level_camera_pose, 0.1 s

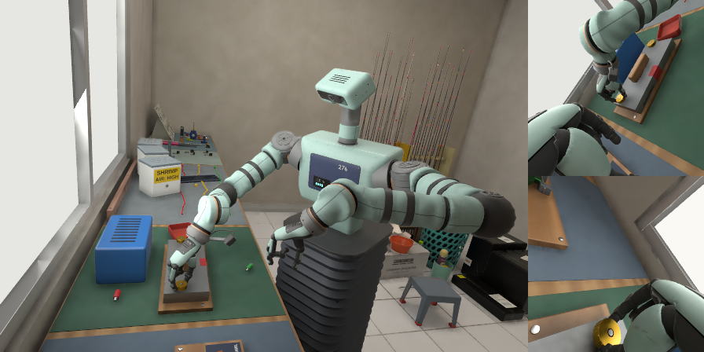R -149 514 690, 0 100 0, -69 0 -72, 12, tips 8 22 104, 15 55 105, 6 38 53. L 91 391 639, 0 100 0, 99 0 -14, 27, tips 13 -12 105, 13 -66 105, 5 -36 62. Base. Camera 569, 3 29 96, 99 -12 0
R463629423500600500431500428012t500500500i500500500m500500500 L523598410500600500599500486027t500500500i500500500m500500500 B500500500

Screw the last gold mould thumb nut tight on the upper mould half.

R463628423500600500429500429000t513528489i503472487
